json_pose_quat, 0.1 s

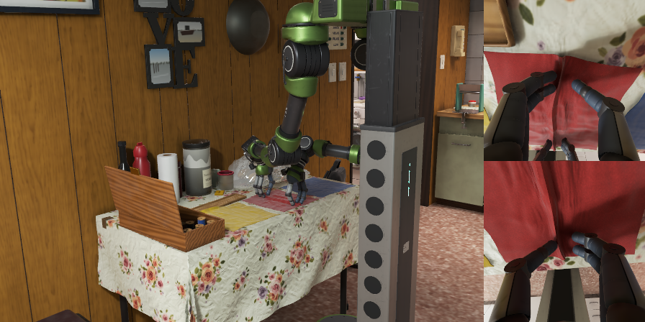R 338 -99 18, 0 0 -100, -11 -99 0, 23, tips 0 -20 146, 12 20 147, -12 20 147. L 519 -121 18, 0 -1 -100, -10 -99 1, 23, tips 0 20 146, 12 -20 147, -12 -21 147. Base. Camera -782 1545 647, 64 -74 -22, -76 -65 -3
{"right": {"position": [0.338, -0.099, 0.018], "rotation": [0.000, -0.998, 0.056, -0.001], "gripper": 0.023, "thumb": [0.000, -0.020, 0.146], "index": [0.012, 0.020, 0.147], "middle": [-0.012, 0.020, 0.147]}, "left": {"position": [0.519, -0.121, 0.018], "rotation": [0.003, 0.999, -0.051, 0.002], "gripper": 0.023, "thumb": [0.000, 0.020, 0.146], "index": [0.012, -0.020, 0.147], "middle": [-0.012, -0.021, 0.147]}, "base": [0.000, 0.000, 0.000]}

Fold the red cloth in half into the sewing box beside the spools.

{"right": {"position": [0.338, -0.099, 0.015], "rotation": [0.000, -0.998, 0.056, 0.001], "gripper": 0.012, "thumb": [0.000, -0.014, 0.146], "index": [0.012, 0.013, 0.147], "middle": [-0.012, 0.014, 0.147]}, "left": {"position": [0.518, -0.120, 0.014], "rotation": [0.001, 0.999, -0.051, 0.001], "gripper": 0.013, "thumb": [0.000, 0.014, 0.146], "index": [0.012, -0.014, 0.147], "middle": [-0.012, -0.015, 0.147]}}
